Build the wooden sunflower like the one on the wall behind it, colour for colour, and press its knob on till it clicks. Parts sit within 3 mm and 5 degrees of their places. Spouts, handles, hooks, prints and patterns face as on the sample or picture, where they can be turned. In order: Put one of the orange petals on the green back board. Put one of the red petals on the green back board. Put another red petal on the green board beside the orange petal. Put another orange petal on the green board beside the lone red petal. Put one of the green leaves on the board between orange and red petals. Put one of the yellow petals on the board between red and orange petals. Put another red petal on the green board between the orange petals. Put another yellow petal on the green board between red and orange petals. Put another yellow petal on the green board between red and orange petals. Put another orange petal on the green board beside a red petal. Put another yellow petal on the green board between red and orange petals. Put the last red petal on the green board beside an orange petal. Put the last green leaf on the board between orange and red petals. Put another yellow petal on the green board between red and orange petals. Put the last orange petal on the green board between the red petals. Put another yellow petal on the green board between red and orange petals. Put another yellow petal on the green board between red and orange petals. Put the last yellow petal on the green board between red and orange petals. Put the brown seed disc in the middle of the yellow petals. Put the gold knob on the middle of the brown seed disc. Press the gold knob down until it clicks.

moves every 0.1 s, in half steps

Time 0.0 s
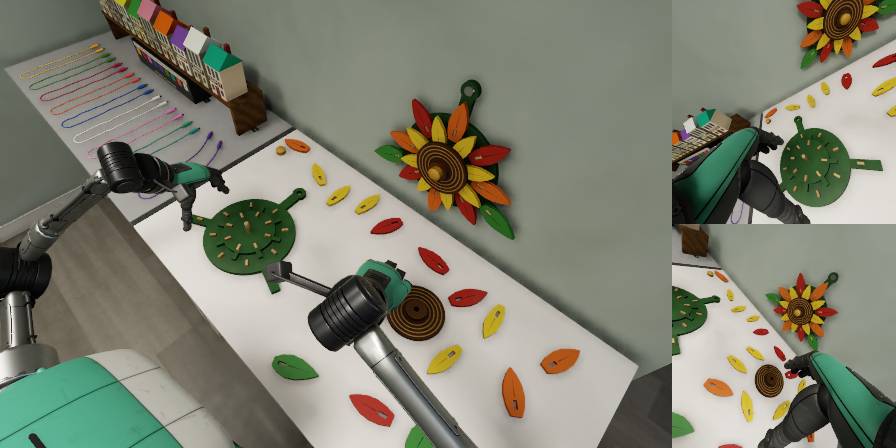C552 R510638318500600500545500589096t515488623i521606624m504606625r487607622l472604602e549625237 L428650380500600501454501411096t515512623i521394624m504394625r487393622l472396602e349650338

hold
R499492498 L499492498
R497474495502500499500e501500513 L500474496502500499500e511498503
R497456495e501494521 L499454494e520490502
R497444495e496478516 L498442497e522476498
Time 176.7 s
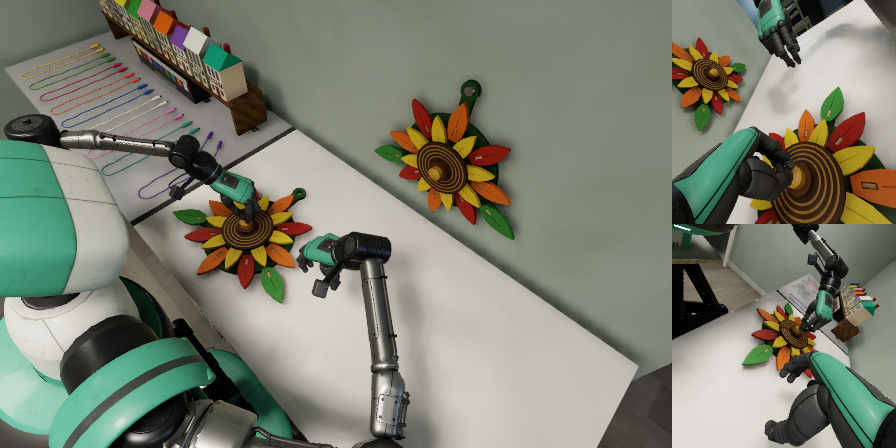C552 R489680357500600501423499564062t515508624i524585625m506585626r490540566l479539560e513642261 L437691406502600501402502519000t515457623i523444626m506444625r490460566l479461559e328638417

L498528501t499510502
L498530501t500511503
L497530502t500512503
Lt500513504
Lt500514504
Lt500515504
Lt500516504
Lt500517505m501498501
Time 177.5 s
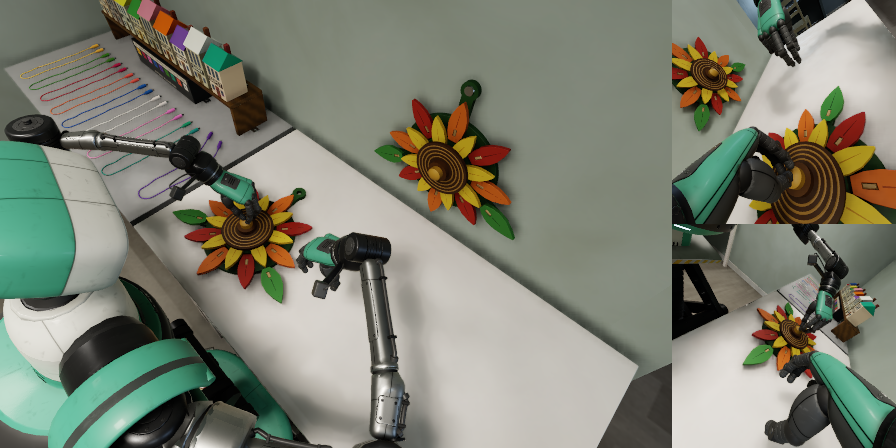C552 R489680357500600501423499564062t515508624i524585625m506585626r490540566l479539560e513642261 L437691406502600501402502519000t515458622i523443626m506444625r490460566l479461559e329638417

Lt500519505
hold
Rt500497500i500503500m500503500 L495530503t501523504i500497500m500498500
Rt500492500i500508500m500508500 L495522503t501530503i500492500m499493500
Rt500492500i500509500m500508500 L495512503t501539501i500487500m499488500
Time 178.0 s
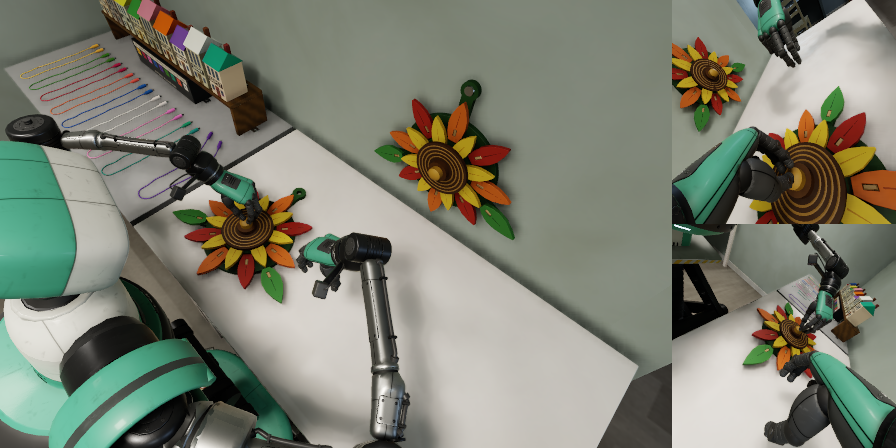C552 R489680357500600501423499564065t515507624i524587625m506587626r490540566l479539560e513642261 L438691405502600501402502519004t515460624i523442626m507441626r490460566l479461559e329638417

Ri500506500 L495492503t501541497i500484500m500484500
L498466501t500512497i500482499m500482499
L497462499t499501499i500482500m500482500
L495472503t499499501i500482500m500483500
L482484517t500503501i500487500m500488500
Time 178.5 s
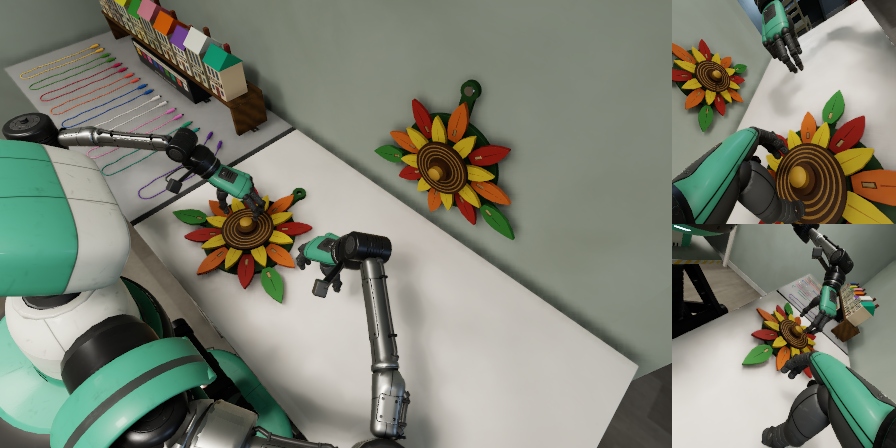C552 R489680357500600501423499564079t514500624i524594625m506594626r490540566l479539560e513642261 L436686406501600500402501519070t515497624i523413626m506413626r490460566l479461559e328637417

L469490534t500503500
L450492553
L435492567m500499500
R499500498 L427492573
L425492577
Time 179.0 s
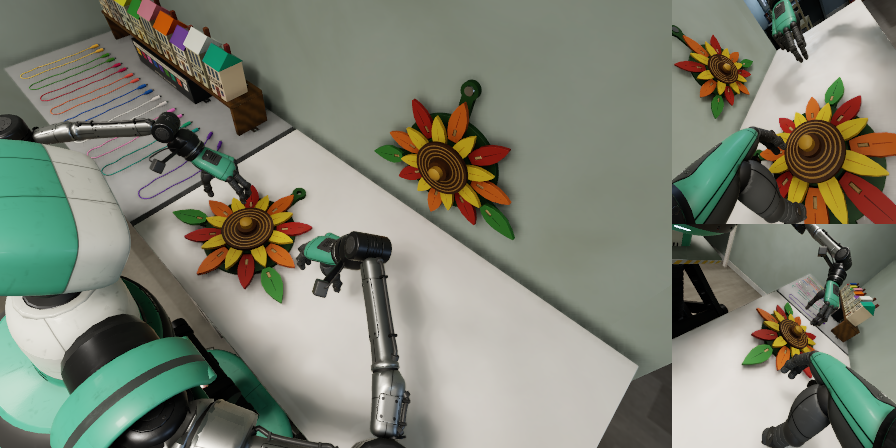C552 R489680357500600501423499564079t514500624i524594625m506594626r490540566l479539560e513642261 L423683420501600500402501519079t515500624i523406625m506406625r490460566l479461559e317634410

L425494577500500500500
L425494577
L427494576
L427492576
L431494571
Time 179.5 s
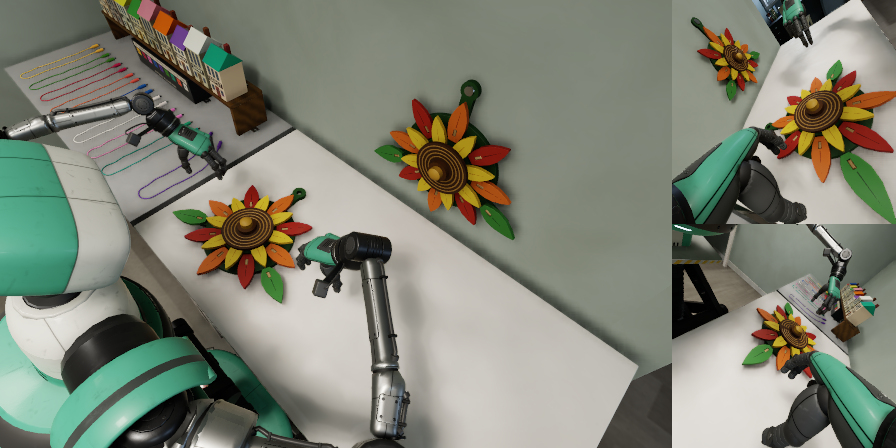C552 R489680357500600501423499564079t514500624i524594625m506594626r490540566l479539560e513642261 L404682440501600500402501519079t515500624i523406625m506406625r490460566l479461559e309631403

L439494562503502501500
L453496546
L468496533
L484498516
L494500506
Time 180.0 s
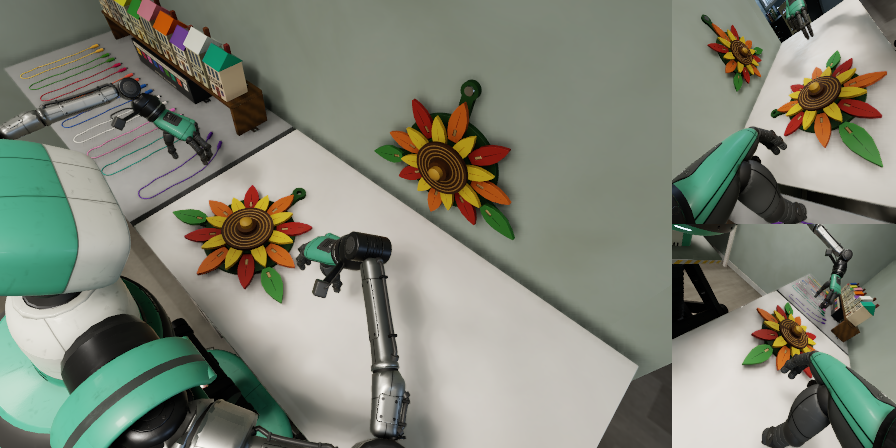C552 R489680357500600501423499564079t514500624i524594625m506594626r490540566l479539560e513642261 L393680451502600500402501520079t515500624i523406625m506406625r490460566l479461559e308630402

hold
L500500500
hold
hold
hold
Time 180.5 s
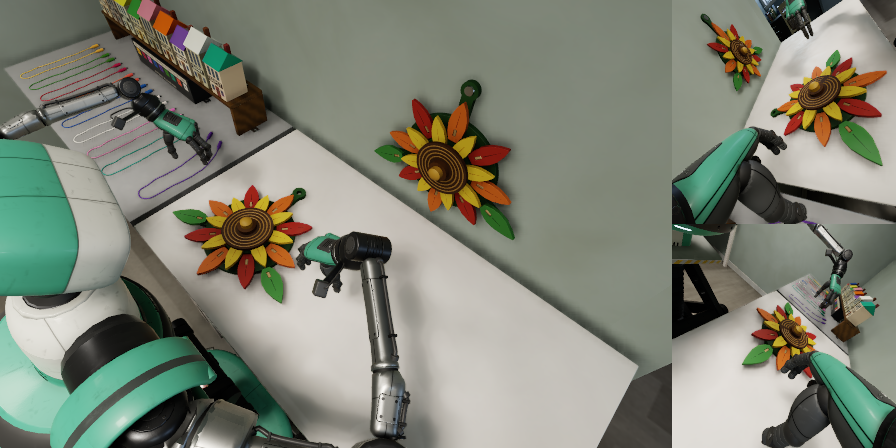C552 R489680357500600501423499564079t514500624i524594625m506594626r490540566l479539560e513642261 L393681452501600501402501520079t515500624i523406625m506406625r490460566l479461559e308630402

hold
hold
hold
hold
hold
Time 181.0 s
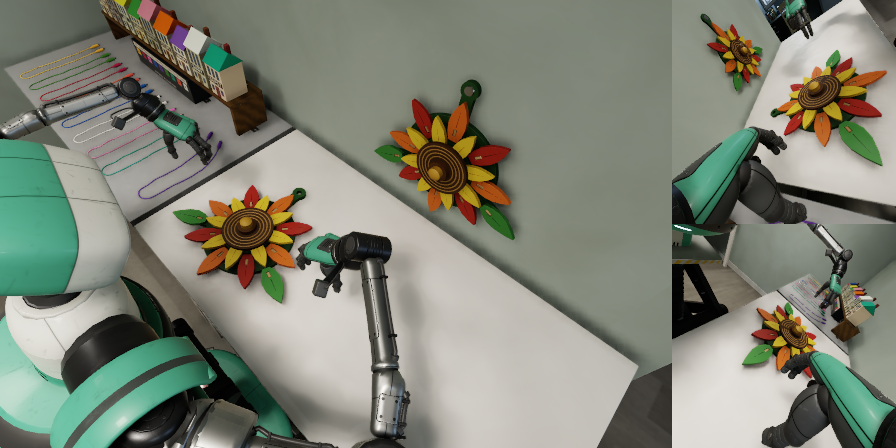C552 R489680357500600501423499564079t514500624i524594625m506594626r490540566l479539560e513642261 L393681452501600501402501520079t515500624i523406625m506406625r490460566l479461559e308630402

done
